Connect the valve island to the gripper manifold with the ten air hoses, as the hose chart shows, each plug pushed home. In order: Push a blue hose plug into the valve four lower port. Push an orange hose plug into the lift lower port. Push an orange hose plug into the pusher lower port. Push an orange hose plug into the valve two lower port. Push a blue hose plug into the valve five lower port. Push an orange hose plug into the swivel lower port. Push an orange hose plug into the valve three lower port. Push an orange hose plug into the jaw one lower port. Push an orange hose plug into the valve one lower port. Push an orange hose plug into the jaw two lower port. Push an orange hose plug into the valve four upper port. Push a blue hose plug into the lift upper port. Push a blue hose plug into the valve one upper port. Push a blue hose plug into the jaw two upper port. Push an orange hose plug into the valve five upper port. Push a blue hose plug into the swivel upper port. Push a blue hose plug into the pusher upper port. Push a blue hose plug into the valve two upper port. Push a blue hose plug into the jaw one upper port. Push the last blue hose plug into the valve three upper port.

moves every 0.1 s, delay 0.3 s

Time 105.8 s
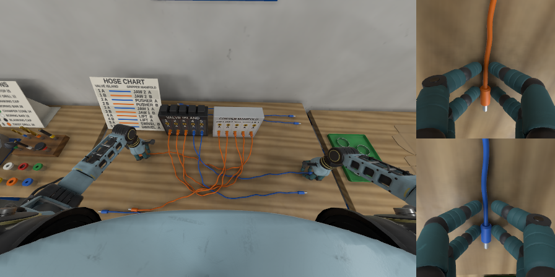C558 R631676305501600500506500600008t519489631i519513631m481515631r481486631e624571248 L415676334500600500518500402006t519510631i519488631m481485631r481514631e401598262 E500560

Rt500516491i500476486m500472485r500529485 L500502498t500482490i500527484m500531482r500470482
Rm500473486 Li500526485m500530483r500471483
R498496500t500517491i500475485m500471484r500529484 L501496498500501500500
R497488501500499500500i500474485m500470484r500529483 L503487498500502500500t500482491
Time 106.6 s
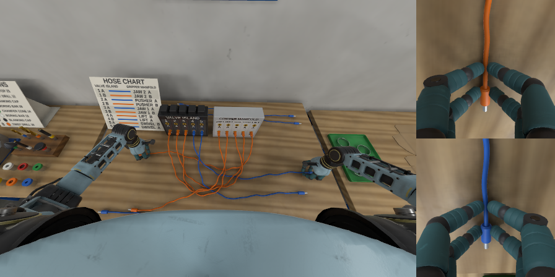C559 R630673305501600500505500600003t519491630i519510630m481513631r481488631e625568247 L416673333500600500516500401002t519509630i519491629m481487631r481511631e399598260 E500560

R465462521500481500500 L537461497499523500500i500524486
R463463521500479500500i500475486r500528484 L538463497499524500500
R462466519500479500500i500476486m500472484 L538467497499524500500m500528485
R461470516500478500500t500516491 L537472496499524499500r500473485
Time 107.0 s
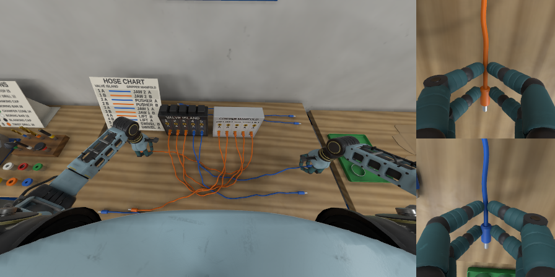C558 R621661311501600500488500599003t519491630i519510630m481513631r481488631e626564248 L426660332499600501494501400002t519509630i519491629m481487631r481511631e397596261 E500560

R461474513500478501500t500516492m500472485 L537477495500524499500
R461479510500478501500r500528485 L537481495500524499500i500524487
R460484508500478500500r500528484 L537486495500524500500
R460488505500478500500e495510512 L536489495500524500500t500484492
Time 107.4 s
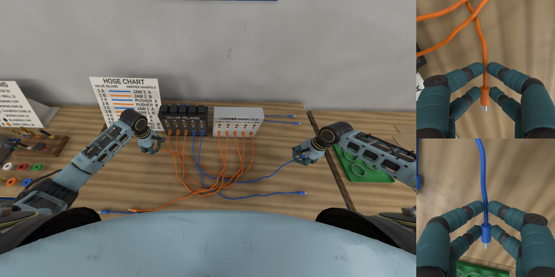C558 R608651317501600500463500593003t519491630i519510630m481513631r481488631e626564250 L439650331499600500467500406002t519509630i519491629m481487631r481511631e399595265 E500560

R461490504500478500500e494511512 L536491496500523500500
R461492503500479500500m500472485r500527485 L536492496500523500500i500523487
R461492502500479500500i500477487 L536493495500523499500m500527485
R461492502500479500500 L535493495500524499500
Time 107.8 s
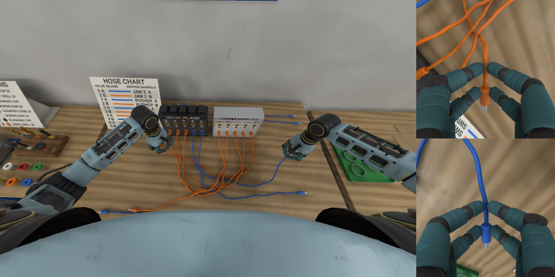C558 R595646320501600501441500581003t519491630i519510630m481513631r481489631e624568253 L451646329499600501443500418002t519509630i519491630m481487631r481511631e403596270 E500560

R462492502500478500500 L535493495500524499500
R462492502500478501500t500515492m500473485 L535492496500524500500
R461492503500478501500 L535493496500524500500r500474486
R462493503501478501500 L534493496500524500500
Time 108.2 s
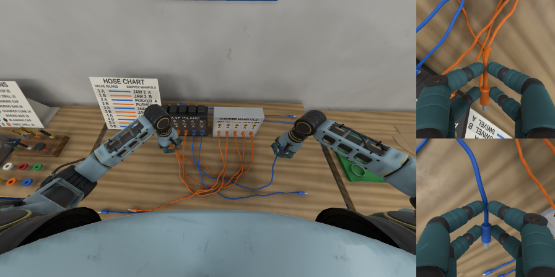C558 R583644321502600501423501564003t519491630i519510630m481513631r481489631e621573257 L463644328500600501423500436002t519509630i519491630m481487631r481511631e408597275 E500560

R463493504501478500500m500472485 L533493498500523499500m500527486
R465494506501478500500t500516492 L532494501500523499500
R471498513500479500500i500476487 L527498507500523499500
R479504521500479500500 L519503515500524499500
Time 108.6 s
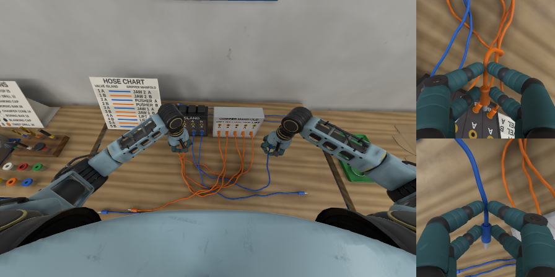C559 R570642323501600501410500543002t519491630i519510630m481513631r481489631e617578262 L474642327499600501408500460002t519509630i519491630m481487631r481511631e414597280 E500560

R489509530500479500500 L511508526500523500500
R496513538501480500500i500477487 L504513535500523500500
R500513539501484500500 L500513538501519500500i500522488
R502510535501490500500t500515492 L499510537501512499500
